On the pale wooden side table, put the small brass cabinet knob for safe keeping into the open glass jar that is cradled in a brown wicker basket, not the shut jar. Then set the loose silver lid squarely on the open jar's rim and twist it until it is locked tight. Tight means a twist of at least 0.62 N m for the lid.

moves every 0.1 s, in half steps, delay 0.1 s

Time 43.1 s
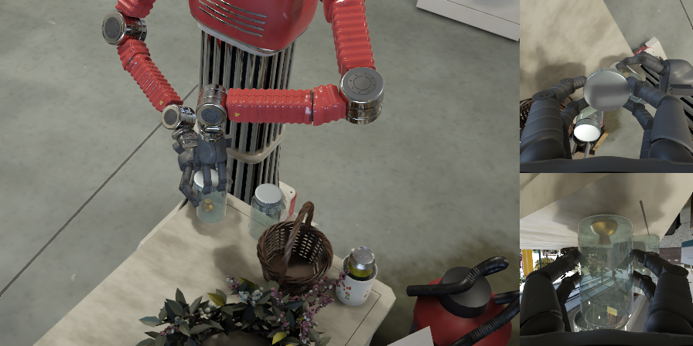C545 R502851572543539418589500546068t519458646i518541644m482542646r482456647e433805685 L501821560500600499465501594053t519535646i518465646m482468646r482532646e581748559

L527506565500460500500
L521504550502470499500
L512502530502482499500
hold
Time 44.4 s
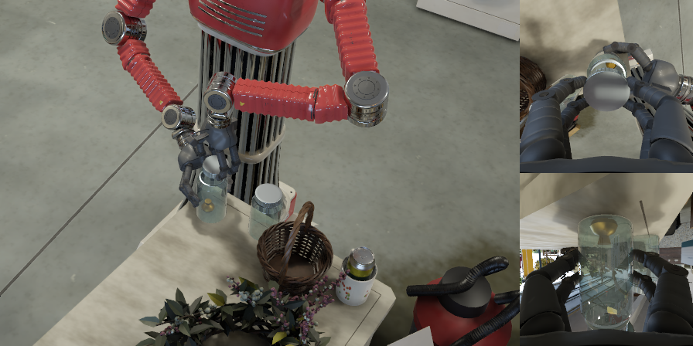C545 R502851572543539418589500546068t519458646i518541644m482542646r482456647e433805685 L505823572501600500440501580053t519535646i518465646m482468646r482532646e585751561

L494502497
L496504497
L499508498
L500510500
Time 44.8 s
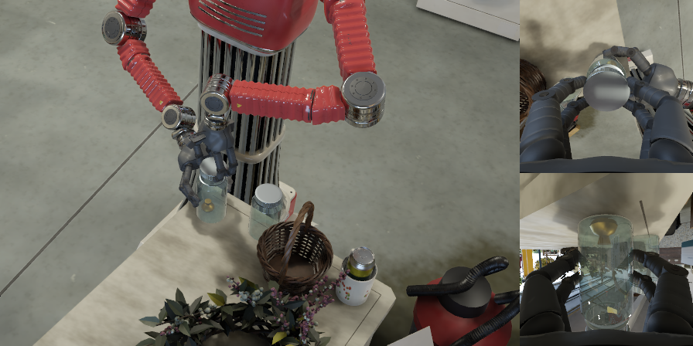C545 R502851572543539418589500546068t519458646i518541644m482542646r482456647e433805685 L503823571501600500440501580053t519535646i518465646m482468646r482532646e583751561

L501510502
L501510502
L502514499
L502518499i501550476m501549476r501453478
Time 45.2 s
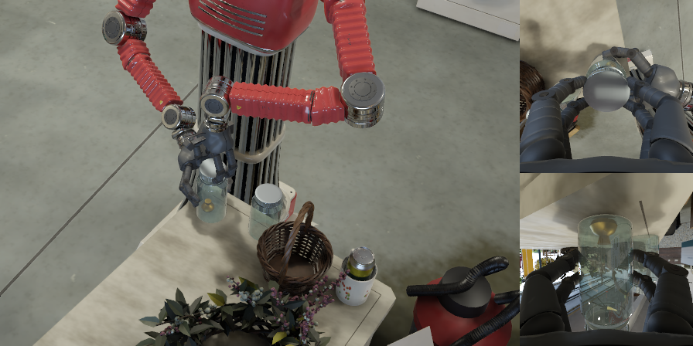C545 R502851572543539418589500546068t519458646i518541644m482542646r482456647e433805685 L503825571500600500440500580053t519535646i518465646m482468646r482532645e583752561

R500498500 L502496499
hold
L500500500
hold
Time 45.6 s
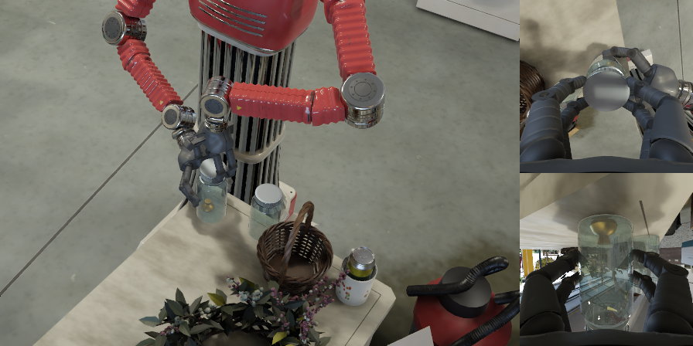C545 R502851572543539418589500546068t519458646i518541644m482542646r482456647e433805685 L503825571501600500440500580053t519534646i518465646m482467646r482532645e583752561

hold
hold
hold
L500500500497500499500
L500502500496502497500
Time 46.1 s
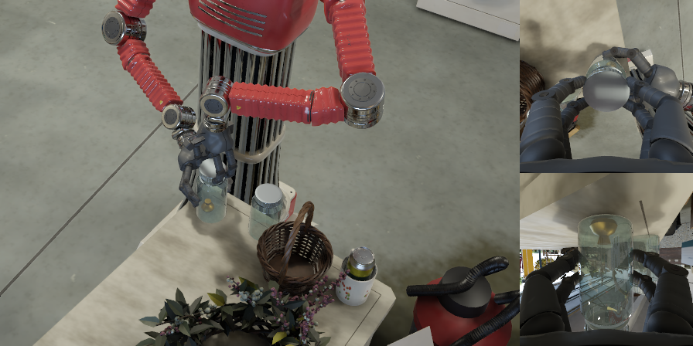C545 R502851572543539418589500546068t519458646i518541644m482542646r482456647e433805685 L503825571501600500440500580053t519534646i518465646m482467646r482532645e583752561

L500506500
L502510499
L502514499
L502518499
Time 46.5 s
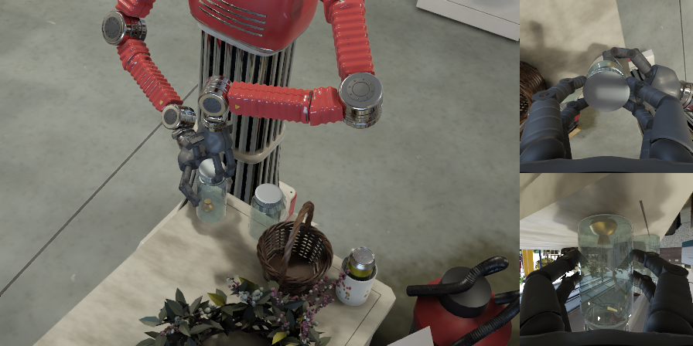C545 R502851572543539418589500546068t519458646i518541644m482542646r482456647e433805685 L503825571501600499441502580053t519534646i518465646m482467646r482532645e582752561

R500498500 L500498500500500500500
L502496499499500498500
hold
hold
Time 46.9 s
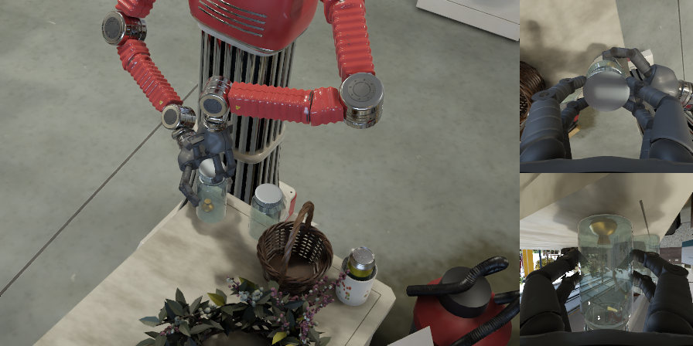C545 R502851572543539418589500546068t519458646i518541644m482542646r482456647e433805685 L503825571501600500441501580053t519534646i518465646m482467646r482532645e582752561

hold
hold
hold
L501496502
L503496501
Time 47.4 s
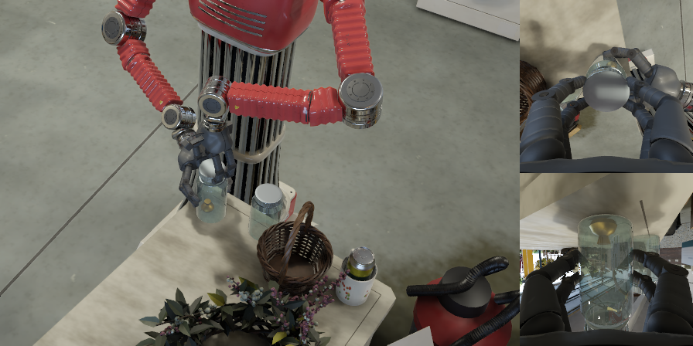C545 R502851572543539418589500546068t519458646i518541644m482542646r482456647e433805685 L503825571502600499441502580053t519534646i518465646m482467646r482532645e582752561

L503496501
hold
L501500502
L501504502
L501508502
